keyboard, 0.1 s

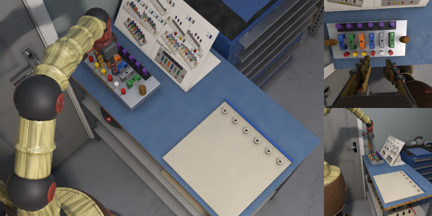R -227 1484 808, 1 100 0, 68 0 -73, 42. Camera 1658, -3 92 40, 100 3 0

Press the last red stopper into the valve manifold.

> a2 r3 w2 z40
